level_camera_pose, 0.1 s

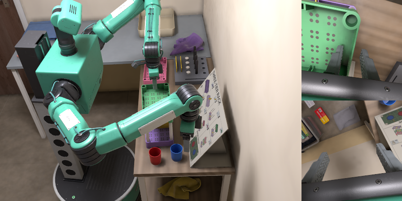R 76 931 796, -1 100 0, 21 0 98, 88. L -53 1053 1273, 1 100 -1, -5 1 100, 32. Base. Camera 1269, -5 67 74, 100 7 0
R519733449499600500521500598088 L487763568501600499495501600032 B500500500

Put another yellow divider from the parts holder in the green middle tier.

L488753571501600499490501600032
